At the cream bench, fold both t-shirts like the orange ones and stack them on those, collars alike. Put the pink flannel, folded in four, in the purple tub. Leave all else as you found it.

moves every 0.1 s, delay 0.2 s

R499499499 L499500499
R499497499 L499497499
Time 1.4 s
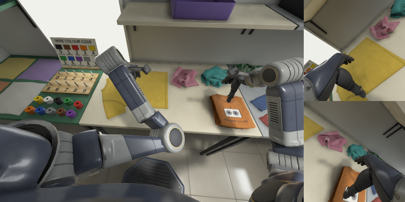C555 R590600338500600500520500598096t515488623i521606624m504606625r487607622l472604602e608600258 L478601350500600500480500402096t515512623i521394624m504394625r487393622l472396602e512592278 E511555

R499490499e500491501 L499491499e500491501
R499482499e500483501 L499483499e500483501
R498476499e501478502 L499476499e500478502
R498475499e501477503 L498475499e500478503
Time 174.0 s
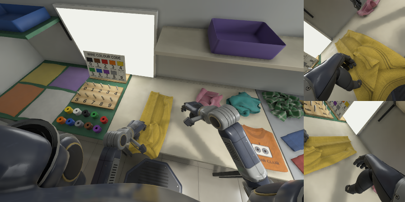C555 R547631317500600500475500597072t515503625i521590625m504591625r488591622l472593608e593619237 L483656303500600501452501412048t515484625i521421625m504421625r487422622l473420609e457612205 E511555

R505498491500503499500 L501502489499496501500i500501500e497490491
R503499493500502500500 L501502491499497500500
R502499495 L501502494t500500501
R501499498500501500500
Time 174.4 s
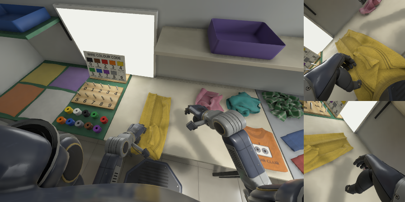C555 R550630313500600500481500598072t515503625i521590625m504591625r488591622l472593608e592620232 L484656299500600501458501409048t515484624i521421625m504422625r487422622l473420609e456606200 E511555

Li501501501
L499502498
hold
Lt499500500
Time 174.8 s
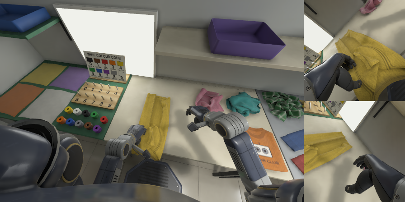C555 R551630312500600500482500598072t515503625i521590626m504591625r488591622l472593608e591620230 L484656298500600501460501409047t515484625i521422626m504422625r487422622l473420609e457605199 E511555

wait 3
Li500500499
R500500498 L500501498m500501501
R502500496500501502500 L500497498
R504499494501502503500 L499492499
R506499490503504505500 L499486500m500501500e496504503
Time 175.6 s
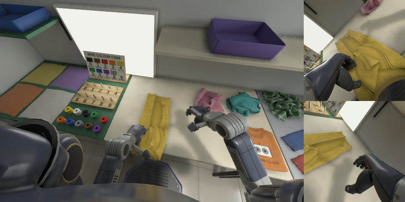C555 R551630311500600500483500598072t515503625i521590625m504591625r488591622l472593608e591620230 L484656298500600501459501409047t515484625i521422625m504423626r487422622l473420609e457605199 E511555

R508499487503505507500e500493466 L498480502t500501500i500499500m500499499r500499500l500499500e495506506
R508499485504506508500e509485461 L497476504500499499500m500498499
R508500484504506509500t500498500i500502500m500501500r500501500l500501500e518475458 L495475507500499497500t500504500i500496501m500495500r500496500l500496500
R508501484504507509500e533457459 L491475510500498493500t500504500i500496500m500495500r500496500l500496500
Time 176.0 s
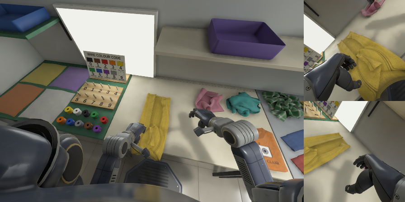C555 R554630307491599504489495599072t515503625i521590625m504591625r488591622l472593608e591619220 L483649298500600500460500409047t515484625i521422625m504423625r487422622l473420609e455606200 E511555

R507500484504507509500t500497500i500503500m500503500r500503500l500502499e546437465 L488476513501497490500t500504500i500496500m500496500r500496500l500496500
R505500484504507509500l500503499e546426473 L485478515501497487500t500508500i500493500m500493500r500493500l500493500
R504500485504506509500t500497500i500503500m500503500r500503500l500504498e536428482 L482481517501496486500t500504500i500496500m500496500r500496500l500496500
R503500488504505508500e523442489 L482483518502496485500t501510500i500491500m500490500r500490500l500494499e505517524
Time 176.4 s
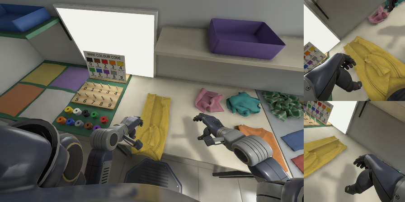C555 R557630301479597512501488599077t515501625i521593626m504593625r488593622l472592608e604601202 L480638303512599501463506407056t515488625i521417625m504417625r487417622l472415609e457611205 E511555

R501500490503505506500t500498500i500502500m500502500r500502500l500503499e514457495 L484487516502497486500t501504500i500496500m500496500r500496500l500497499e500515522
R500500492502503504500e508471498 L487491513502498489500t500509500i500492500m500492500r500492500l500493497e500511519
R499500494502502503500e504482499 L490494509501499492500e502508514
Re502491500 L495496504501499495500
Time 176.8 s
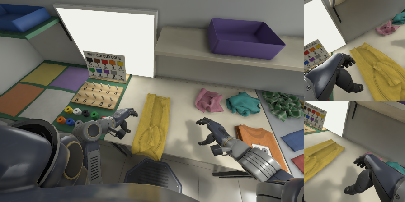C555 R558630296470593519510483598083t515498625i521596626m504595625r488596622l473594607e615575197 L473631311532595505470515406073t515497625i522409625m504409626r487409622l472408608e459619215 E511555

L498499501l500499500
L499501500500500500500l500501501
Ll500500501
hold
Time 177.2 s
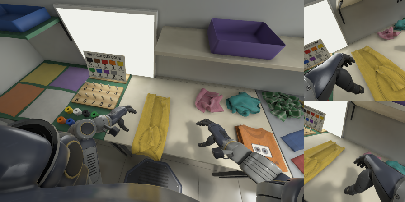C555 R558630295468593521512482598083t515497625i521596626m504596625r488596622l472596607e616570196 L472630313538592506472518406083t515503625i522404625m504405626r487404622l472403606e460621219 E511555

hold
hold
R499499500
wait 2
R499500500
hold
Le493500498
hold
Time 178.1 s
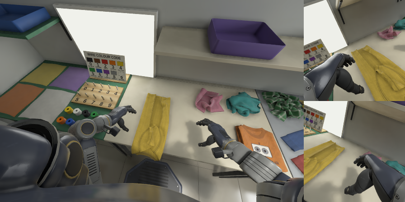C555 R558630295468593521512482598083t515497625i521596626m504596625r488596622l472596606e617571197 L472630313537593506472517406083t515503625i522404625m504405626r487404622l472405607e460621219 E511555

hold
hold
hold
B498501500
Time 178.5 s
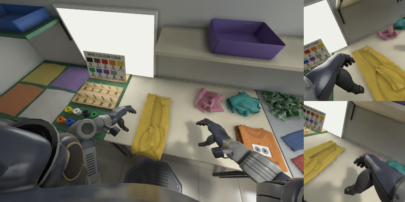C555 R558630295468593521512482598083t515497625i521596626m504596625r488596622l472596606e617571197 L472630313537593506472517406083t515503625i522404625m504405626r487404622l472405607e458621218 E511555

B491503500
L499499499 B478507500
R498498497500500500500 B465512499
B454516499
R497498496 B447518499
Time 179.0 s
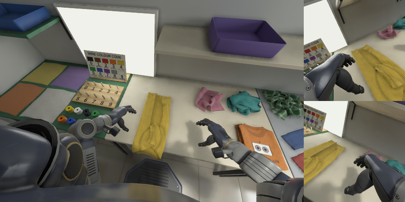C555 R557630294468593520512483598083t515497625i521596626m504596625r488596622l472596606e616570195 L471630312537593505471517406083t515503625i522404625m504404626r487404622l472405607e457620216 E511555

B444519499
B444519498
B448518498
B456515499
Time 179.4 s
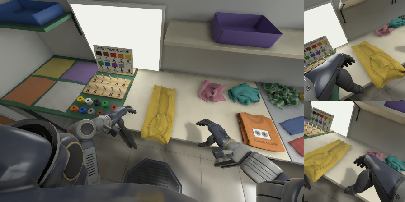C555 R558630295468593520512482598083t515497625i521596626m504596625r488596622l472596606e617570197 L472630313537593506472518406083t515503625i522404625m504404626r487404622l472405607e458621218 E511555

B466512500
B478507500
B491503499
hold
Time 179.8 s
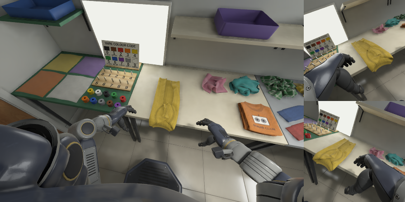C555 R558630295468593521512482598083t515497625i521596626m504596625r488596622l472596606e618570198 L472630313538592506472518406083t515503625i522404625m504404626r487404622l472405607e459621220 E511555

hold
hold
hold
hold
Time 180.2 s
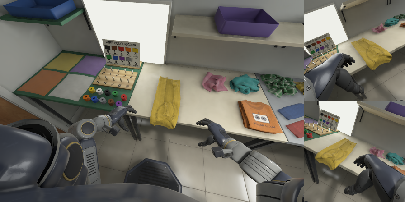C555 R558630295468593520512483598083t515497625i521596626m504596625r488596622l472596606e617570197 L472630313537593506472517406083t515503625i522404625m504404626r487404622l472405607e458621218 E511555

hold
hold
hold
R499502500 L499502500
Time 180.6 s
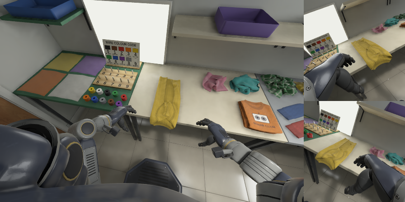C555 R558630295468593520512483598083t515497625i521596626m504596625r488596622l472596606e617570197 L472630313537593506472517406083t515503625i522404625m504404626r487404622l472405607e458621219 E511555

R499507499e500508500 L499508499e500508500
R499515499e500515500 L499515499e500517501
R499522500e500522500 L500522500e500521499
R499526500e498526499 L500526500e500519497
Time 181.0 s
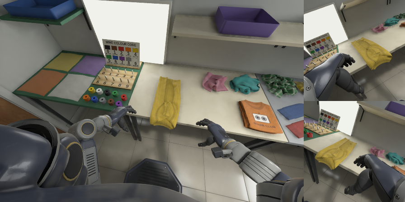C555 R558631295468593520512483598083t515497625i521596626m504596625r488596622l472596606e617571197 L472630313537593506472517406083t515503625i522404625m504404626r487404622l472405607e458621218 E511555

R500524500e498524499 L499525500e500519497
R500519500e500520500 L499520499e500520500
R499519499e500519500 L499519499e500521500
R499520499e500520500 L499520500e500521500
